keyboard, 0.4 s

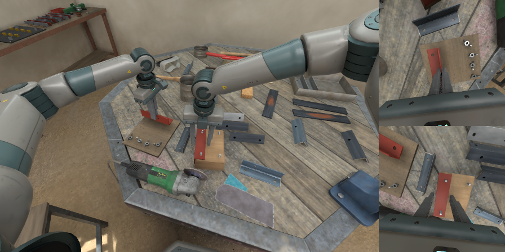R 45 523 401, 0 100 1, 99 0 -11, 52. L -158 525 546, 0 100 0, -43 0 -90, 3. Base. Head 11 47. Camera 598, 0 74 68, 100 0 0

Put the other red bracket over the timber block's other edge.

R> d6 r50 w1 i1 q4 j4 L> d44 r63 s21 k4 q2 l17 x3
